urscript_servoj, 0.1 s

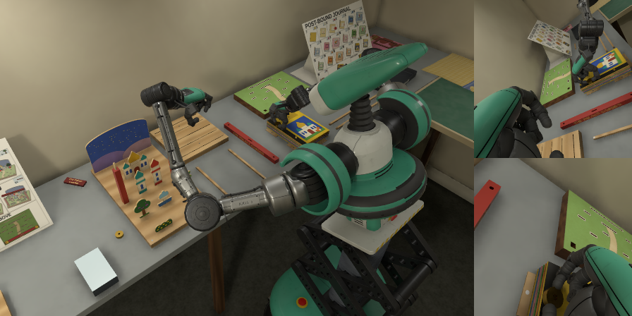R joints 114 41 -97 127 56 -91 100, 490 -77 32, 0 0 -100, 97 -22 0, 10, tips 18 29 107, 18 64 109, 7 44 63, -10 41 57, -22 41 51. L joints 80 64 -20 94 121 -99 -37, 481 287 261, 6 -26 -96, -23 94 -26, 17, tips 17 -24 106, 17 -69 108, 7 -43 74, -10 -40 66, -21 -39 59. Torso joints 128. Base. Camera -327 832 992, 56 -47 -68, -65 -76 0
servoj([1.9879, 0.7228, -1.6982, 2.2187, 0.9823, -1.5820, 1.7385]) # right
rq_move(228) # right
set_thumb([0.018, 0.029, 0.107]) # right
set_index([0.018, 0.064, 0.109]) # right
set_middle([0.007, 0.044, 0.063]) # right
set_ring([-0.010, 0.041, 0.057]) # right
set_little([-0.022, 0.041, 0.051]) # right
servoj([1.3942, 1.1146, -0.3457, 1.6331, 2.1065, -1.7259, -0.6514]) # left
rq_move(210) # left
set_thumb([0.017, -0.024, 0.106]) # left
set_index([0.017, -0.069, 0.108]) # left
set_middle([0.007, -0.043, 0.074]) # left
set_ring([-0.010, -0.040, 0.066]) # left
set_little([-0.021, -0.039, 0.059]) # left
set_torso([0.128])
set_base([0.000, 0.000, 0.0000])

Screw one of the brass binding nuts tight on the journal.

servoj([1.9979, 0.6953, -1.7075, 2.1992, 1.0034, -1.6254, 1.8145]) # right
rq_move(255) # right
set_thumb([0.018, 0.036, 0.103]) # right
set_index([0.020, 0.054, 0.104]) # right
set_middle([0.007, 0.045, 0.062]) # right
set_ring([-0.010, 0.042, 0.056]) # right
set_little([-0.022, 0.042, 0.051]) # right
servoj([1.3929, 1.1136, -0.3467, 1.6342, 2.1056, -1.7239, -0.6510]) # left
set_thumb([0.017, -0.024, 0.107]) # left
set_index([0.017, -0.070, 0.108]) # left
set_middle([0.007, -0.043, 0.073]) # left
set_little([-0.022, -0.039, 0.058]) # left
set_base([0.000, 0.000, 0.0002])
